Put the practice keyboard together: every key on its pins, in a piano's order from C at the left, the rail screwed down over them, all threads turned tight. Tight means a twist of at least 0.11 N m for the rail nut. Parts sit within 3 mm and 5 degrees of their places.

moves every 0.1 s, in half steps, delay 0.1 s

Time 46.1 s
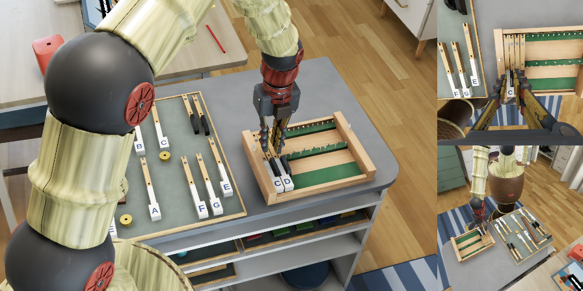C548 R529729459501600500596499528020e494580402

R382508535500502503496
R410528525
R439552514
R469560505501500502500
R491552501
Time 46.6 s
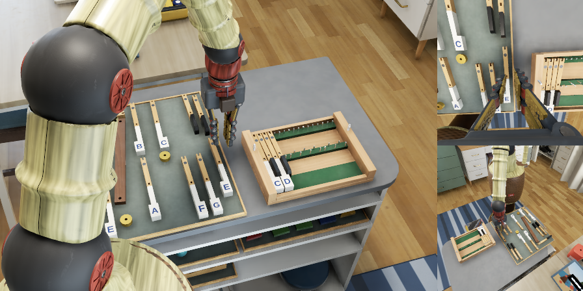C548 R504737466500600499596500527017e484585409

R502528499
R500510497
hold
hold
R498512497
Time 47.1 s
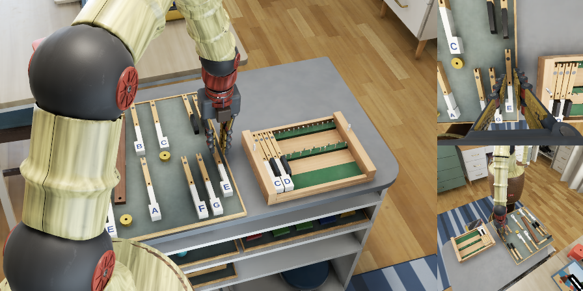C548 R504742467500600500596500527017e484587411

R495524496
R495530496
R498526497
R499516498
R499508498502500499483
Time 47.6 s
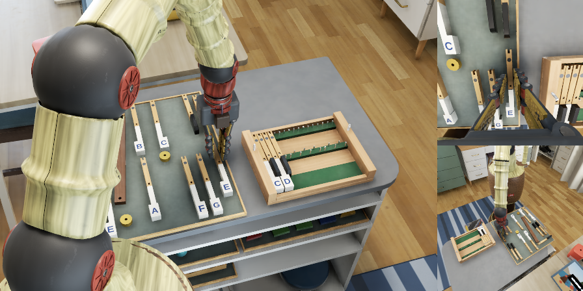C548 R503748466500600500596500527017e485592413

hold
R499500498500500500500
hold
hold
hold
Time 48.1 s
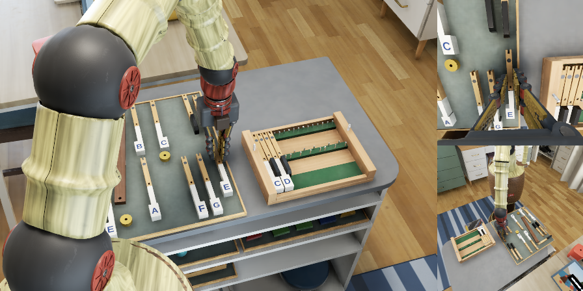C548 R503748466500600500596500527013e485592413

hold
hold
R499500498
R499484498
R499462498
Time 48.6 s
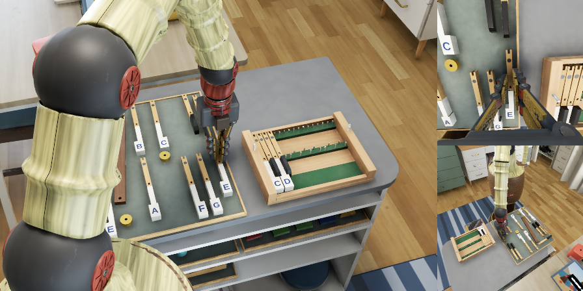C548 R503748466500600500596500527012e485591412

R500432497
R508414497
R540416501
R577436504
R606466508
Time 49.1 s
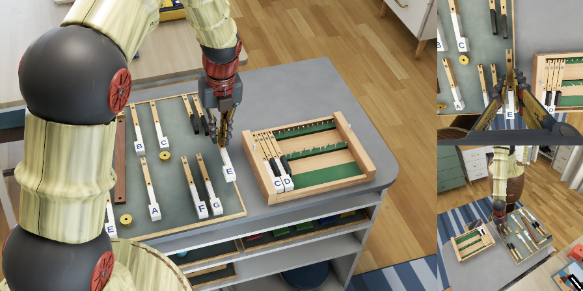C548 R509729466500600501596499527012e487579404

R619492506
R619502506
R611504504502498499500
R586520503
R557536501
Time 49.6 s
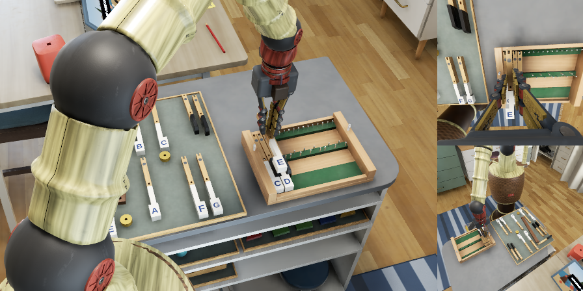C548 R540727468499600500596501528012e503586404

R527544500
R507540500
R498524497
R498508497
hold
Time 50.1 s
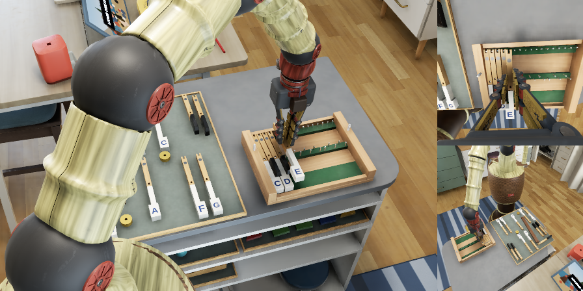C548 R546736469500600500596500528012e506592406

hold
R497504500
R497508500499498498500
R499512498
R499512498
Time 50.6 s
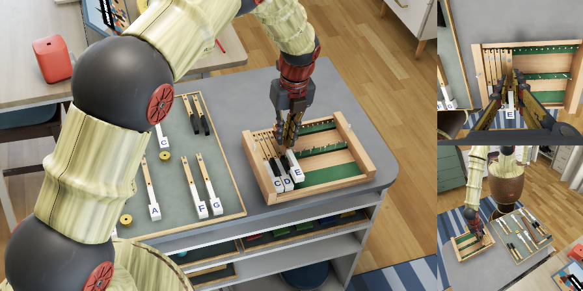C548 R546737469500600500596500529012e506594407

R499512498
R499510498
R498510497
R496510498500502500500
R497512500
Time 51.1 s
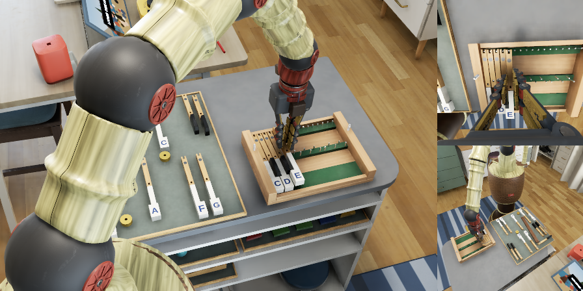C548 R546740468500600500596500529012e506596408

R499514498500500500510
R499510498502500499505
hold
hold
hold
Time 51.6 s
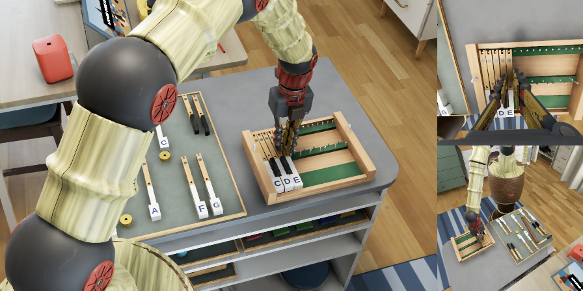C548 R546742469501600500596499528017e507597408

hold
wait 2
R499482498
R495462496
R476442490
R447438481
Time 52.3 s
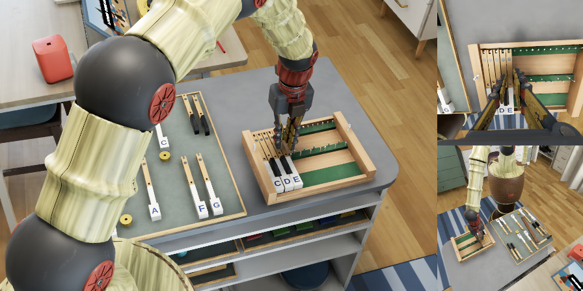C548 R545737468501600500596499528017e504591406

R417456473
R393484463498500501500
R382502459
R382502459
R382502459
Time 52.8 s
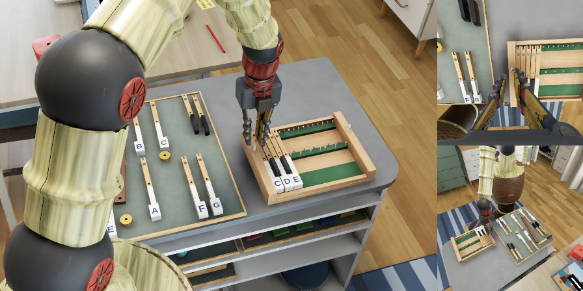C548 R520729460501600500596499528017e489578401

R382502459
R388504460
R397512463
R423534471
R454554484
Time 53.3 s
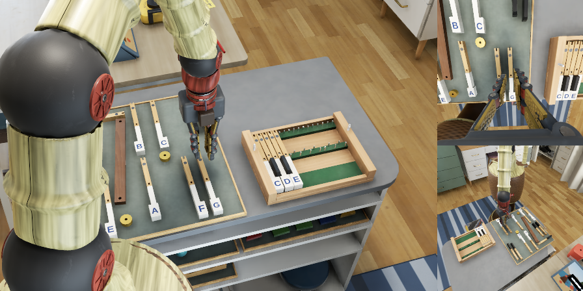C548 R489733450501600500596499528017e475573400

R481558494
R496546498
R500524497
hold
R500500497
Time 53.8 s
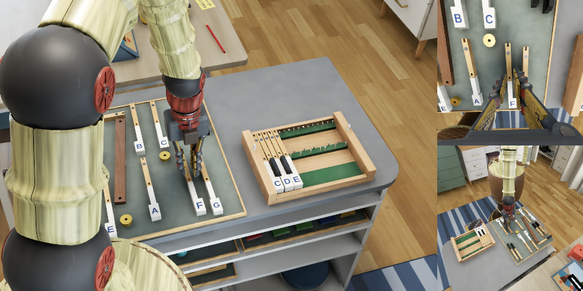C548 R486742449500600500596500528017e475580405

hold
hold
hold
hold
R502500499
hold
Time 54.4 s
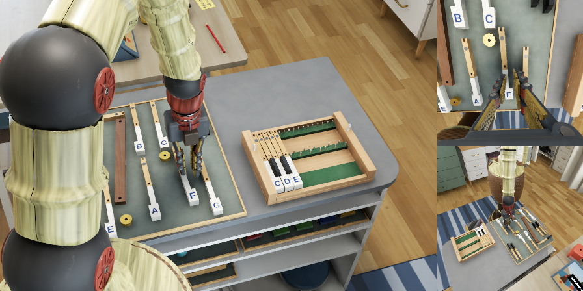C548 R487742449500600500596500528017e475580405

hold
hold
R500482500
R497460502
R485444520
R472448537500498500500
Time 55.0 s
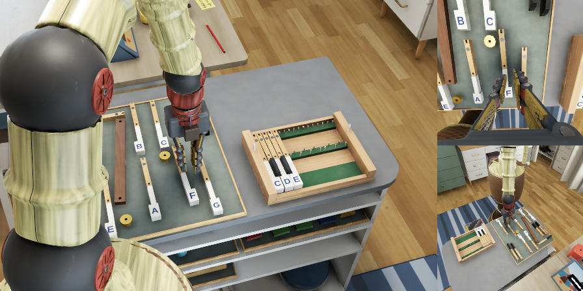C548 R486736450500600500596500528017e473575402

R471492543500496500500
R476542532
R487562516
R497550507
R502528496
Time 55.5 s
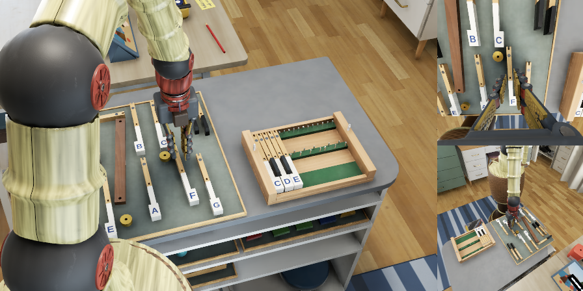C548 R481741459500600500595500530017e471581408

hold
hold
R499502498
hold
hold
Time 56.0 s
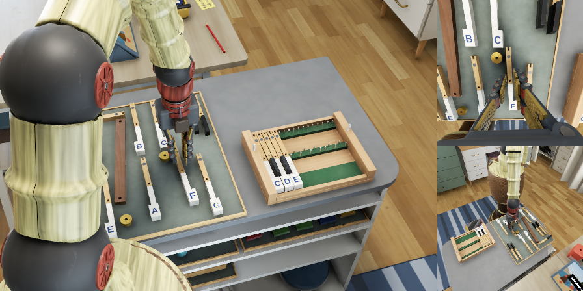C548 R481742458500600500596500530017e471582408

R500512500
R499524498
R500530497
R500526497
R500518497500500500500
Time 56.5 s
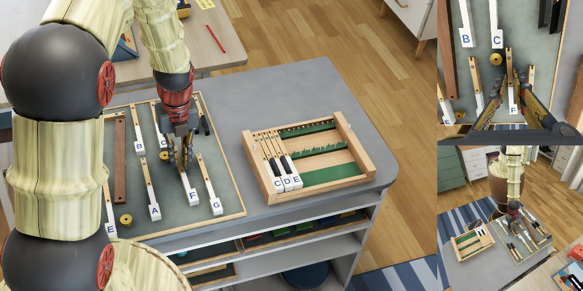C548 R480748458500600500595500530017e471586411

R500508500500500500483
hold
hold
hold
hold
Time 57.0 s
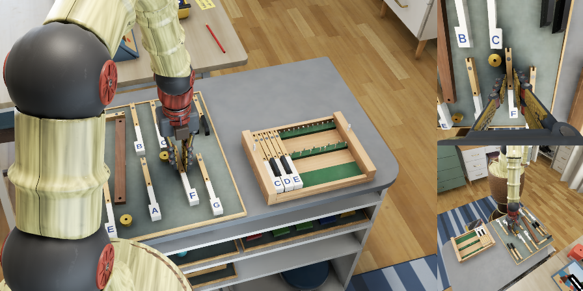C548 R480748458500600500595500530017e471587411

hold
hold
hold
R500498497
R500482497
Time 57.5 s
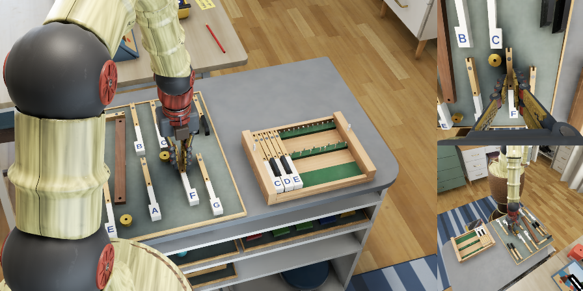C548 R480748458500600500595500530012e471587411

R502462499
R503432500
R509414499
R541416505
R577438509
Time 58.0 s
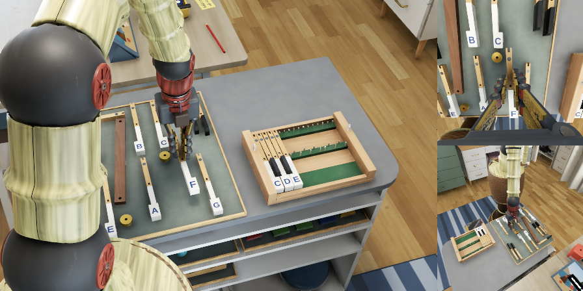C548 R484731459500600501595499530012e472574403

R606468518
R619492518500502500500
R623502518
R622502516
R622500516
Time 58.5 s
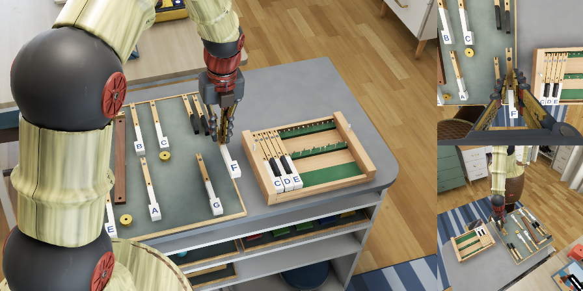C548 R515726464499600500596501529012e488577402

R620502517500502497500
R619502518
R612506516
R587520512
R559536507
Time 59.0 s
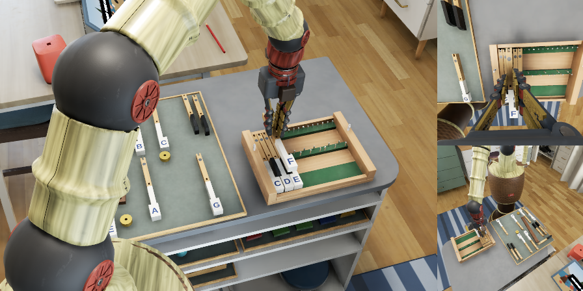C548 R544727468499600500596501528012e504587404

R528544502
R507540500
R497526500
hold
hold
